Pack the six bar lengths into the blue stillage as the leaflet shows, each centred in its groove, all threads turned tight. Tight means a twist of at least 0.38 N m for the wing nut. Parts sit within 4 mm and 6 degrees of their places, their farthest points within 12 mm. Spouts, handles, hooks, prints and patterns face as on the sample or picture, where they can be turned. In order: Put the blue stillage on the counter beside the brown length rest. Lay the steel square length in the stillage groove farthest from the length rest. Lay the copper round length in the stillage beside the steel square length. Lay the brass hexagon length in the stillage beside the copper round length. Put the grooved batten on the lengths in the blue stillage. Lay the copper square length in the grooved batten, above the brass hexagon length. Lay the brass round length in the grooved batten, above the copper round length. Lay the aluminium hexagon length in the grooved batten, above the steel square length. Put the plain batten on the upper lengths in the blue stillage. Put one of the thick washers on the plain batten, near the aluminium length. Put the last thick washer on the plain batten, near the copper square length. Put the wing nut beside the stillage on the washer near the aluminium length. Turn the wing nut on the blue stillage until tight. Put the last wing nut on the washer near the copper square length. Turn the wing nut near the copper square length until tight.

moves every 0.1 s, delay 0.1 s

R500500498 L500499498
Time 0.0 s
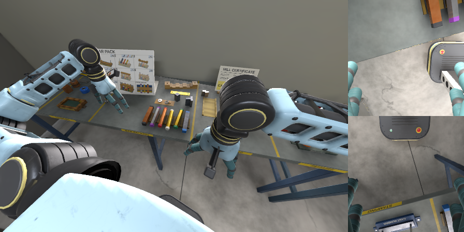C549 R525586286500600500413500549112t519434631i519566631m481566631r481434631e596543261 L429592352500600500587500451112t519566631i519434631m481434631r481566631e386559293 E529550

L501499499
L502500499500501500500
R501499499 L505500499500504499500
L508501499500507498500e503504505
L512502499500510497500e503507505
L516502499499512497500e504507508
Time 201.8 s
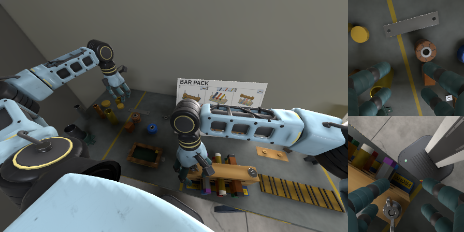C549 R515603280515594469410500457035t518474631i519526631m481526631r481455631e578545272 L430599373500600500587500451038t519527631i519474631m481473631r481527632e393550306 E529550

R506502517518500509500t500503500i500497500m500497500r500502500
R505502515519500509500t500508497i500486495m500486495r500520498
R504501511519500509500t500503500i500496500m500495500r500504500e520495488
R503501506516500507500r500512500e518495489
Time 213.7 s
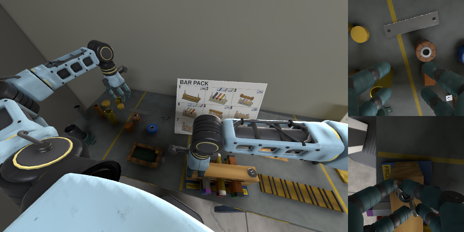C549 R517611288500600500515500599004t518482632i519502626m481521632r481498626e590544266 L430599373500600500587500451038t519527631i519474631m481473631r481527632e393550306 E529550

Rt500496500i500504500m500504500r500495501
Rt501491499i500517502m500509499r500484503
Rt501490499i500520504m500509499r500481504
Rt501495499i500518503m500503499r500483503
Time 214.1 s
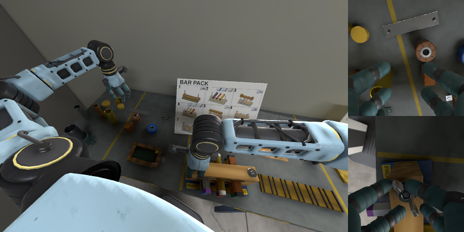C549 R517611288500600500516500599019t518475632i519510628m481528632r481489628e590544266 L430599373500600500587500451038t519527631i519474631m481473631r481527632e393550306 E529550

Rt500500499i500512502m500498499r500489502
R500497498t500502500r500493501
R500492498t500502500i500504501m500497500
R500486498
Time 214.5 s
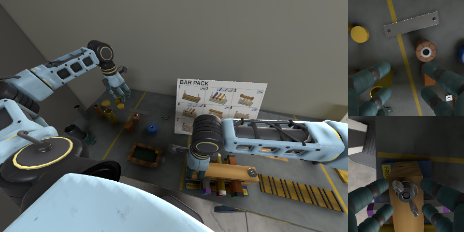C549 R517611288500600500516500599036t518472631i519525630m481528631r481475631e590544266 L430599373500600500587500451038t519527631i519474631m481473631r481527632e393550306 E529550

R501480499
R501480498
hold
R500493498
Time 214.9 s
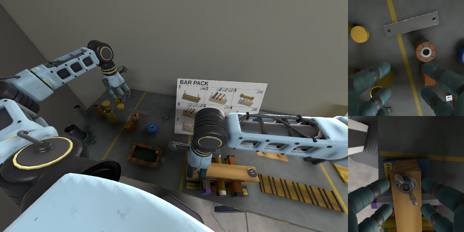C549 R517605288500600500516500599037t518473631i519526631m481527631r481474631e590542265 L430599373500600500587500451038t519527631i519474631m481473631r481527632e393550306 E529550

R500498499
hold
hold
R501491499t500506500i500495500m500495500r500505500
R501483498t500510500r500509500
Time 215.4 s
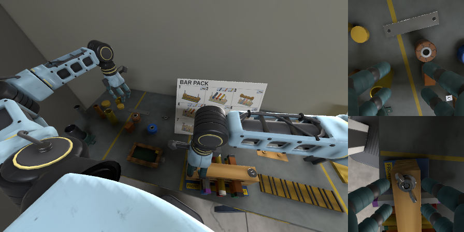C549 R517604288500600500516500599037t518473631i519526631m481527631r481474631e590541265 L430599373500600500587500451038t519527631i519474631m481473631r481527632e393550306 E529550

R501483498t500505500m500495500r500504500
R500489498t500505500i500495500m500495500r500504500
Ri500495500m500495500r500503500
Rm500495500
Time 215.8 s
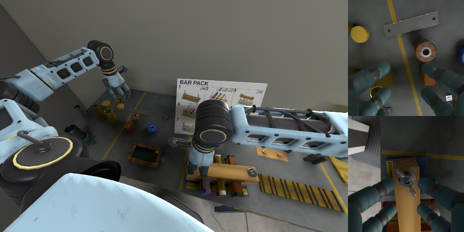C549 R517599288500600500516500599024t518481631i519521631m481521631r481480631e590540265 L430599373500600500587500451038t519527631i519474631m481473631r481527632e393550306 E529550

Rt500506498i500491497m500490497r500509497
Rt500501500i500499500m500498500r500501500
Rr500500501 B500502500
Rm500503501 B499507499
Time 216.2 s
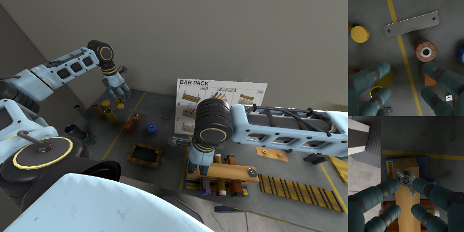C549 R517599288500600500516500599012t518486630i519514630m481514630r481486629e590540265 L430599373500600500587500451038t519527631i519474631m481473631r481527632e393550306 E529550

Ri500501501 B499514497
Rt500499500 B498522495
B498530494
R498500500 B497538493
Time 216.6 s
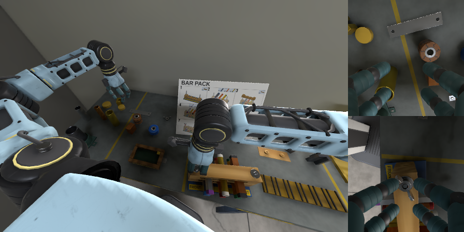C549 R517599288500600500516500599016t518484631i519517631m481516631r481483631e589540266 L430599373500600501587500451038t519527631i519474631m481473631r481527632e392550307 E529550

B497544492
B497549491
B496553490
B496557489
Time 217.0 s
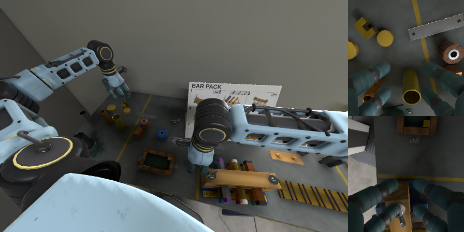C549 R517599288500600500516500599017t518483631i519517631m481517631r481483631e590540265 L430599373500600500587500451038t519527631i519474631m481473631r481527632e392550306 E529550

B496560489
B496562488
B495563488
B496563488
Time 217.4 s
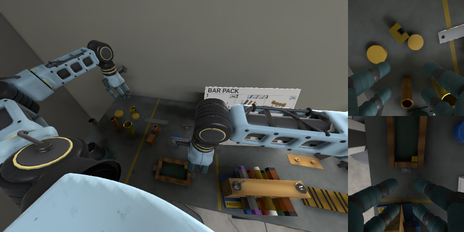C549 R517599288500600500516500599017t518483631i519517631m481517631r481483631e590540265 L430599373500600500587500451038t519527631i519474631m481473631r481527632e393550306 E529550

B496561489
B496559489
B496555489
B496551490
